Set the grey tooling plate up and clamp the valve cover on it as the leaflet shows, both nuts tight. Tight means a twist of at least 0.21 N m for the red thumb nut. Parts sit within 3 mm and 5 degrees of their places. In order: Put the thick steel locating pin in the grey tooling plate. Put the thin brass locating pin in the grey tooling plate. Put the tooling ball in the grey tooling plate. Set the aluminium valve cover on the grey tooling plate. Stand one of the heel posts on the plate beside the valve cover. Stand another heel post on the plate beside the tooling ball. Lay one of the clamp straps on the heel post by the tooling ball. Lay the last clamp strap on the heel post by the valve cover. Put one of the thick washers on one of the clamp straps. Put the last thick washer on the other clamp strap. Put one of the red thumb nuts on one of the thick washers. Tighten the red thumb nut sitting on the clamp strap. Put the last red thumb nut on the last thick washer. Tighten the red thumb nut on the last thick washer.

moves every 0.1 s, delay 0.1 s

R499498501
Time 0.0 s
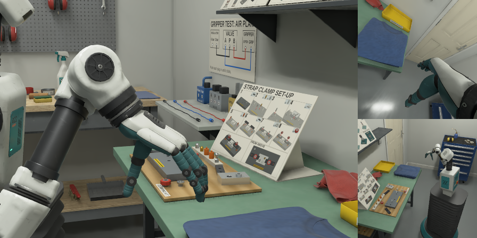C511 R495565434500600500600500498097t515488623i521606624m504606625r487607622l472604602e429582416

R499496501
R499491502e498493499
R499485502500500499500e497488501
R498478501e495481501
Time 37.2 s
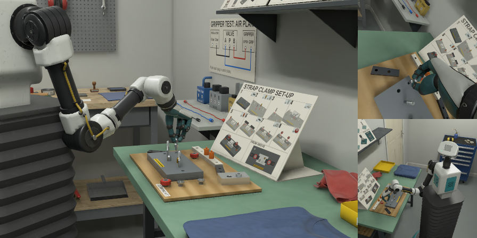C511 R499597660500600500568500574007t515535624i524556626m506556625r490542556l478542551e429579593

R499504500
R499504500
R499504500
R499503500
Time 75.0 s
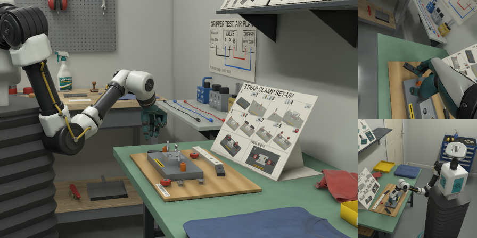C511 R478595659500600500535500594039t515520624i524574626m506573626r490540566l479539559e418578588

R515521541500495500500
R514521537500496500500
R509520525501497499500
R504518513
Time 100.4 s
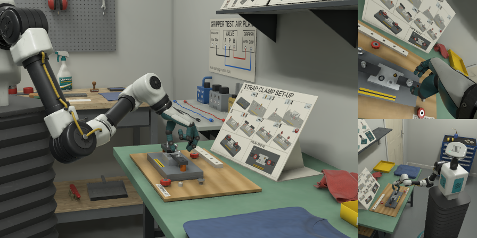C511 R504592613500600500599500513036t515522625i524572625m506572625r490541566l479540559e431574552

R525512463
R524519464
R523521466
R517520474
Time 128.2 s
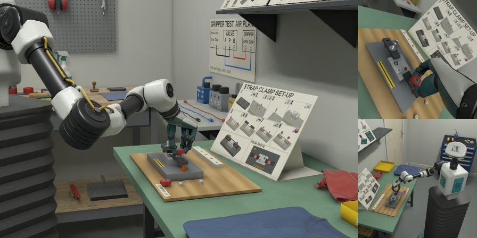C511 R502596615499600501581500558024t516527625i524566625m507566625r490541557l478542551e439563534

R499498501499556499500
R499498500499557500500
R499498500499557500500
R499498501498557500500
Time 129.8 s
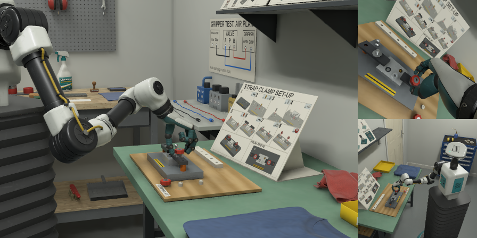C511 R502596614501600499582500557037t515521625i524572625m507572626r490540563l479540558e438565536

R498498502501449501500r500500502
R499498502501454501500r500500502
R500498501501459501500r500500502
R501499501500460501500
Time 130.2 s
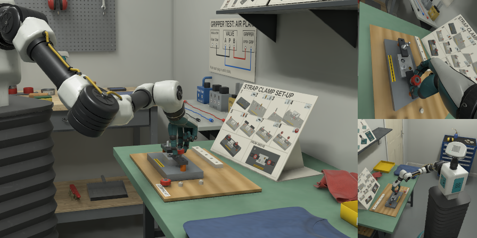C511 R502596615500600499536501593037t515521625i524572625m507572626r490540565l478540559e450548525

R501499501500460500500
R500498501501460501500
R500498500501457501500l500499500
R499498501500451500500
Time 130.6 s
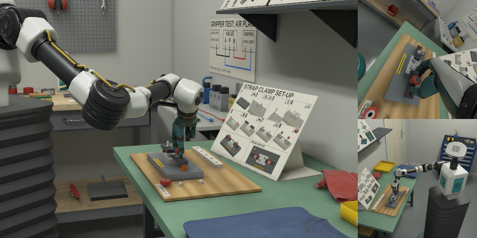C511 R502596614500600500472500596037t515521625i524572625m507572626r490540566l478539559e458547534

R498498502500452500500t500507500i500495500m500494500
R498497502500464501500
R499498501499478501500t500507500i500495500m500494500
R499498500499490500500t500501500i500495500m500494500
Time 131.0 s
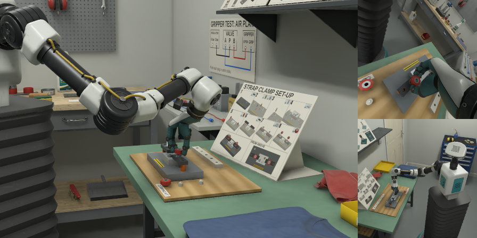C511 R502596615500600501428499569027t516526625i524567625m507567626r490540566l478539559e460553552

Rt499500499i500495500m500499500
Ri500497500
Rt499509498i499499499m500497498
Rt500513498i499497499m499494498r500500497l501501498
Rt501512498
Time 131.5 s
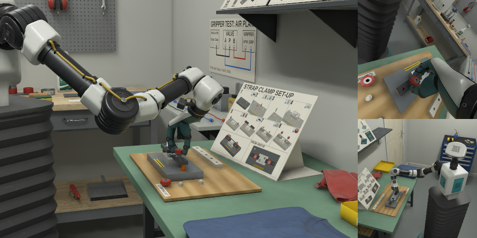C511 R502596615500600500426500567026t515525625i524565626m507566626r490540566l478539559e460553553

Ri499496499r500500497l501501497
R499499499i499495499r500500497
Rr500500497l500500498
Rr500500497l500500498
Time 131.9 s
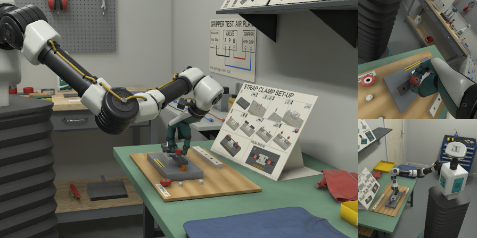C511 R502596615500600500426500567024t515527625i524566626m506566626r490540561l479540556e460553553

hold
Rr500501497l500501498
R499499500500501500500t501511497i499494498m500493497l500501498
R499499500500507500500t501512497r500501498l500501498
R499499500500516500500t501513497i499493498r500501498l500501498
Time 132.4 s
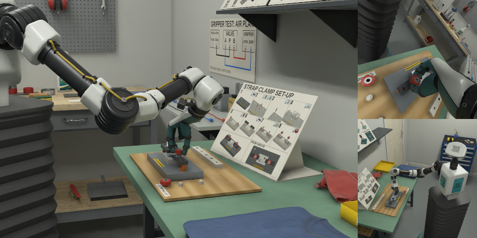C511 R502596615500600500429500570024t515527625i524566625m506565625r490541558l478541553e460553552

R499499499500532499500t501512497i499494498
R499499499500545499500t501513497
R499499499500549500500r499501499
R499499500500545500500i499493498
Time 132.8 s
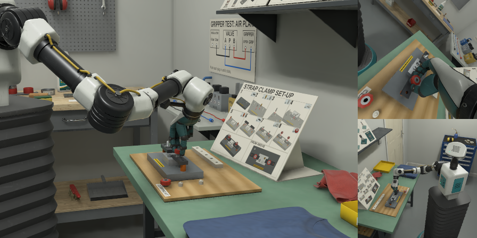C511 R502596615500600499475501597024t515528624i524567625m506566625r490542556l478542551e457546533

R499499500500542500500t502511497m500492497
R499499501501540499500
R499498501501540499500
R499498501501541500500
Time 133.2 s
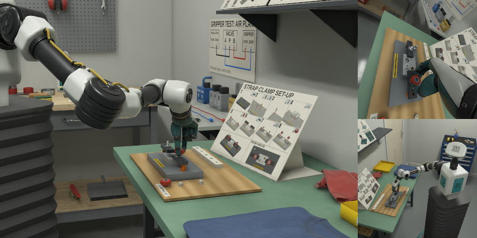C511 R502596615500600500526501597024t516528624i524566625m506566625r490543556l478542551e454543525

R499499501500545500500
R499499501500549499500
R499498501499553499500
R500498501499554499500
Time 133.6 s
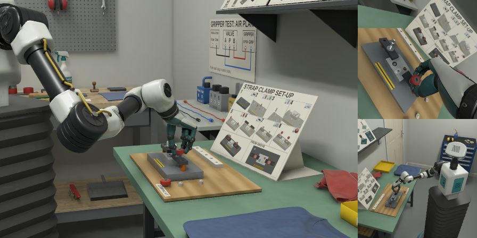C511 R502596615500600501585500553024t516527624i524566625m506565625r490543556l478542551e437565536

R500498501499556500500
R500498500499556500500
R500498500499557500500
R499498501499556500500t500511498i499495499m500495499
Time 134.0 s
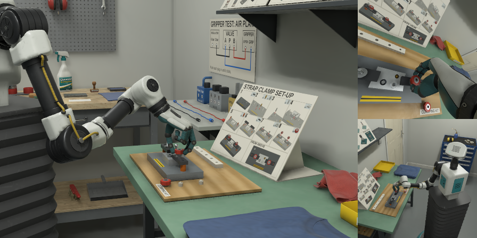C511 R502596615500600501597501477024t516526625i524565625m506564625r490543556l478542551e426578567

R499498501498546500500t500505499i500498500m500498500
R499498500498531500500t500499500i500501500m500501500
R499498500499510500500t501497500i500503500m500503500
R499499500500491500500t501496500i500505500m500505500
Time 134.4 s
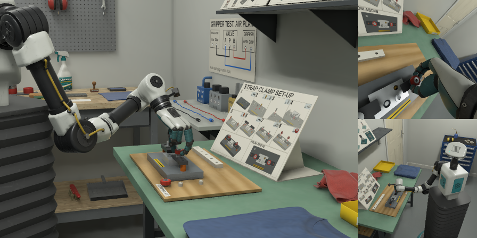C511 R502596615500600500577500436028t515524625i524567625m506566625r490543556l478542551e427576581

R499499500500470500500t501496500i500506500m500506500r500500503l501498502
R499499499500454500500t500497500i500503500r500499504l501498503
R499498499500445500500t499499500i500502500r500498507l501498506
R499498500500442500500
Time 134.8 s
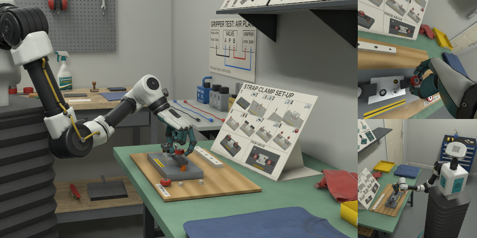C511 R502596614500600499599500487037t516521625i524572625m506572626r490541560l479540555e426578564

R499498501501443500500r500500503
R498498501501444500500r500500502l500500502
R498498502501446500500r500500502l500500502
R498498502501446501500
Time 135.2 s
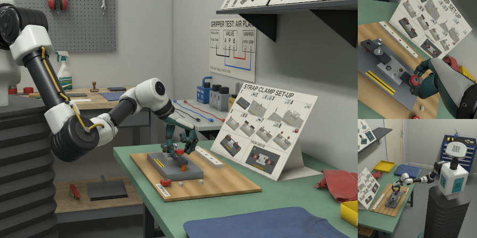C511 R502596614501600499579500561037t515521625i524572625m506572626r490541564l479539559e439563534

R498498502501450501500r500500502
R499497502501455501500
R499498501501459501500
R500498501501460501500
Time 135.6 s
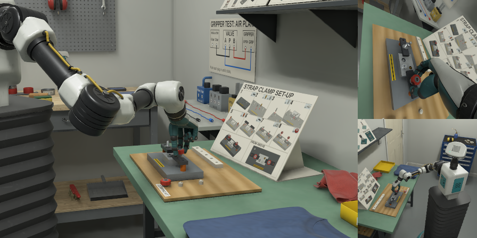C511 R502596614500600499532501595037t515521625i524572625m506572626r490541566l479539559e451547525

R500498501501460500500
R500498501501459500500
R500498501500455501500
R499498502500450501500t500504500i500498500m500497500
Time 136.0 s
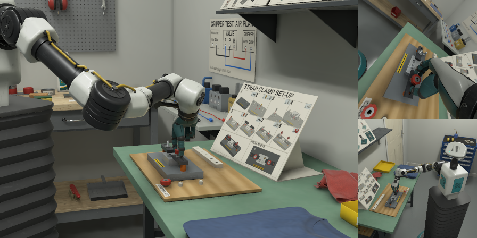C511 R502596614501600499468501595037t515521625i524572625m506572626r490541566l479539559e458548535

R498497503501455501500t500506500i500496500m500495500
R498497502500468500500t500506500i500495500m500495500
R499498500499482500500t500506500i500496500m500495500
Rt500500499i500496500m500495499
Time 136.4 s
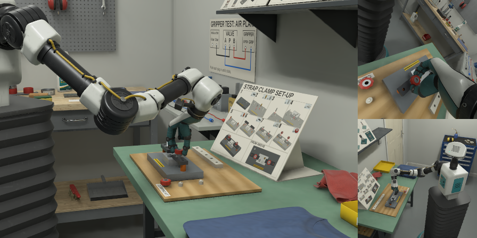C511 R502596615500600501427500568027t516526625i524568625m506567626r490541566l479539559e460553552

Ri499500500m500494500
Rt500506498i499499499m500498499
Rt500511498i499497499m500498499r500500498l500500498
R499499499500502500500r500500497l501500497
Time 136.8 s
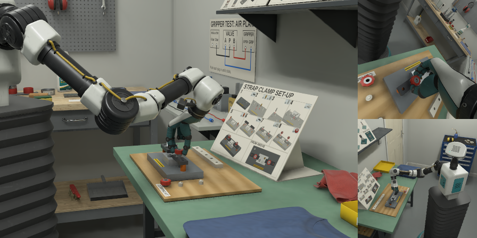C511 R502596615500600500426500568026t515526624i523567625m506566626r490541566l478539559e460553553

R499498500500509500500m500497499
R498498500500521500500m500495498r500500497l501501497
R499499500500536499500i500496499r500500497
R499499499500547499500t501509498l500500498
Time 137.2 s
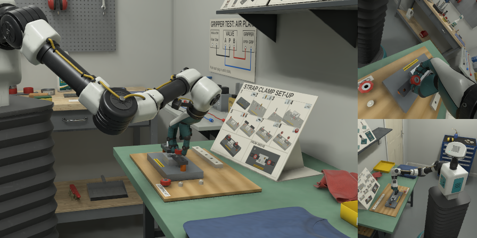C511 R502596615500600500442500581025t515527624i524567625m506566625r490541562l479540556e459552548

R499498499500547500500t501510498i499495499r500500497l500500498
R499499500500543500500t502511498m500494498l500500498
R499499501500541500500i499494499m500492498r500501497l500501498
R499498501501541499500r500501497l500501498
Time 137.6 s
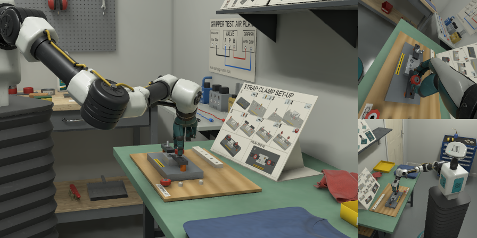C511 R502596614499600499502501600025t515528624i524568625m506567625r490541559l479540553e456544529

R499499501501540499500
R498499501500543499500t501511497r500501498l500501499
R499499501500547500500
R499499501500551500500
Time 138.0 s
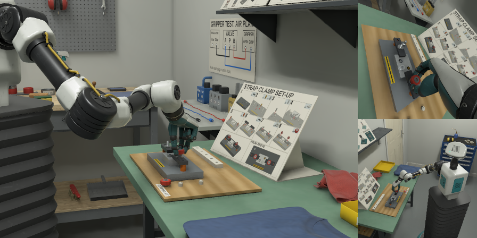C511 R502596614500600500558500582024t515528625i524567625m506566626r490542556l478541551e449549525

R500499501499553500500
R500499501499555500500
R500499501499556500500
R499499501499557500500
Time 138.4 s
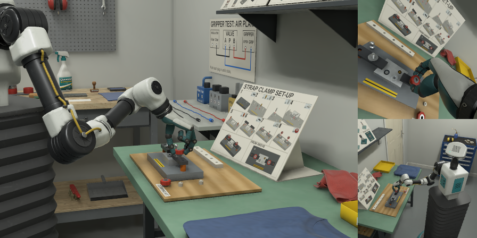C511 R502596614500600501599500510025t516527625i524566625m506565626r490542556l478542551e429576554

R499499501498557500500t501513497m499495498r500501499
R499499501498553500500t500509498i499497499m500497498r500501500
R499498501498540500500t500502500i500499500m500499500r499500500
R500498501499523501500t500498500i500502500m501502500r500499500
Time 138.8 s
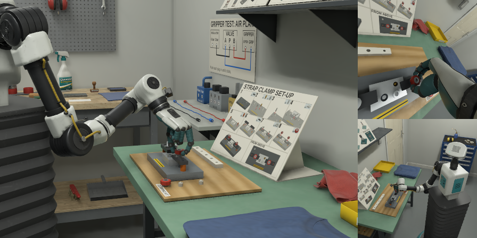C511 R502596615501600501585500447025t515526625i524566625m506565625r490543556l478542551e425578575

R499499500499502501500t501497500i500504500m500503500
R499499500500483500500t502495500i500507500m500507500r500499501l500500501
R499499500500463500500t501496499i500504500r500500504l501498503
R498499500500450500500t500498500m500504500r500499504
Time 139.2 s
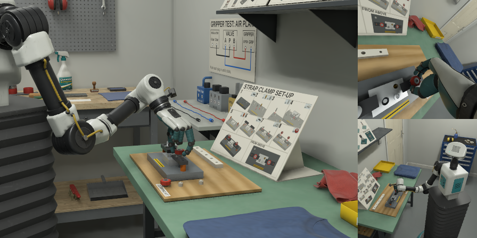C511 R502596615500600500591500459036t516521625i524572625m506572626r490541557l478541552e425578573

R498498500500444500500r500499507l501497504
R498498500500443500500t499501500l500499505
R499498501500442500500r500500504
R498499501501444501500r500500502l500501503
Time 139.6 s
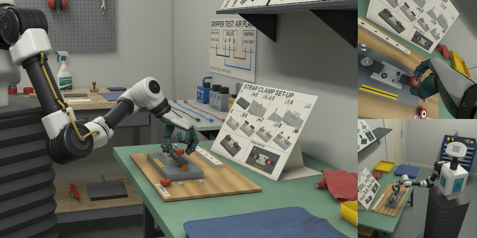C511 R502596614501600499593500537037t515521625i524572625m506573626r490540564l478539558e433571544

R498498502501446501500r500500502
R498498502501448501500
R498498502501453501500
R499498501501458501500
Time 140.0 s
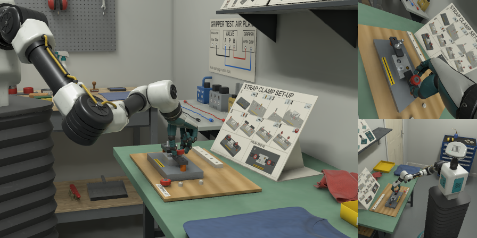C511 R502596614500600499552501586037t515521624i524572625m506573626r490540566l478539559e446553527

R500498501500460501500
R501498501500460500500
R500498501501460500500
R500498501501458501500
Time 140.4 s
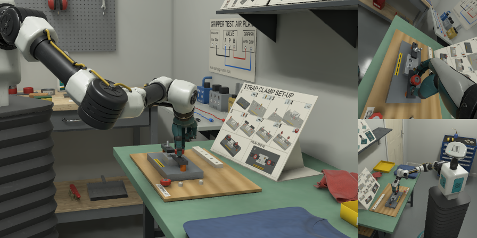C511 R502596614501600499496501600037t515521624i524572625m506573626r490540566l478539559e455544527

R499498501500453501500
R499498502500452501500t500505500i500495500m500494500
R498498502500462501500
R498498501500475500500t500505500i500495500m500494500
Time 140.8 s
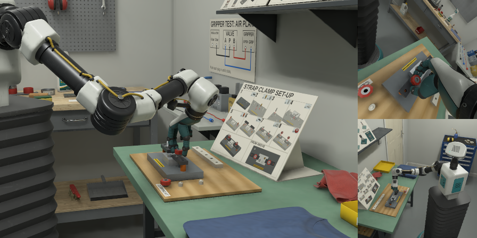C511 R502596615500600501438500578032t515523624i524570625m506570626r490540566l478539559e459551544

R499498499499488500500t500505500i500495500m500494500
R499498499499496500500t500500499i500495500m500494500
Rt500503499i499499500m500498499
Rt500507498i499498499m500497498r500500499l501500499
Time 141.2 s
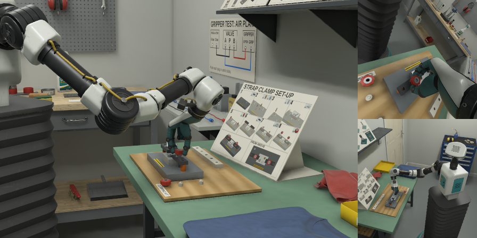C511 R502596615500600500426500567027t515524624i524566626m506565626r490540566l478539559e460553553

Rt501513497i499496498m500496497r500500497l501500497
R499498500500506500500t501513497m500494497
R499498500500514500500i499494499r500500497
R499498499500529499500t500511498r500500497l500500498
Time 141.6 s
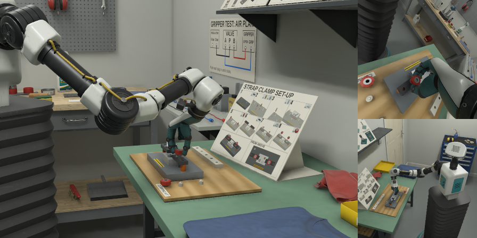C511 R502596615500600500432500574025t515526624i524566625m507566625r490540563l479539557e460553550

R499498499499543499500l500500498
R499498499500548500500r500500497l500501498
R499499500501545500500
R499499500501542499500t502510498m499492498r500501497l500501498
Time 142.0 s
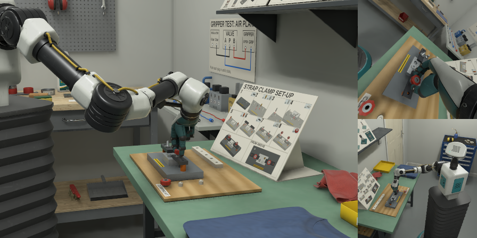C511 R502596615500600499480501598025t514527624i524567626m507567625r490540560l479540554e457547535

R499499500500541499500
R499498501500540500500
R499498501500541500500r499501498l500501498
R499499501500545499500
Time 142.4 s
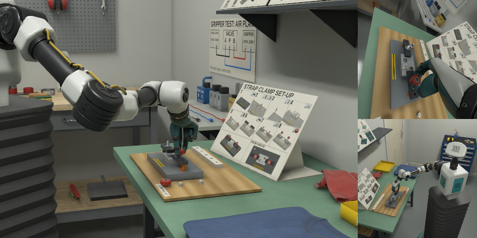C511 R502596615499600500543501590025t515527624i523566626m506566626r490541558l478541552e450547524

R499499500500549499500
R499498500500553499500m500494497r500501499
R500498501499555499500
R500499501499557500500
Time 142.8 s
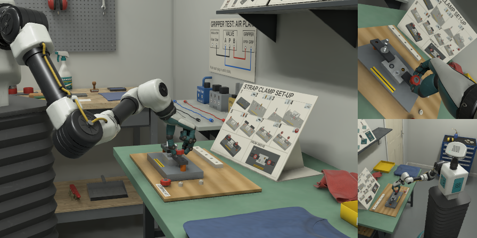C511 R502596615500600501592500538025t516526625i524566626m506565625r490542556l478542551e434570542

R499499501499558500500
R499498501498557500500t500512497m500495499r500501500
R499498501498556500500t500510498i500496499m500496499
R499498501499545500500t500504499i500498499m500498499
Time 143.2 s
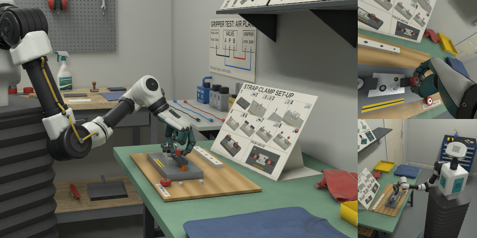C511 R502596615500600501592500460025t515526625i524566626m506566625r490543556l478542551e425578573

R499498500499531500500t501499500i500501500m500500499r500499500
R499498500499510500500t501497500i499503500m500502499
R499499500499491500500t502496500i499505500m500504500
R499499500500470500500t501495500i500506500m500506500r500498502l501498502
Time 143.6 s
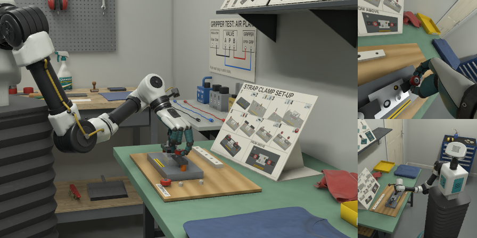C511 R502596615500600500582500442031t515523625i523569626m507568625r490542556l478542551e426577579

R499499499500454500500t500497500r500499506l501497503
R499498499500445500500t499500500m500502500r500499506l500498505
R499498500500443500500
R498498501500443500500r500500502l500500503
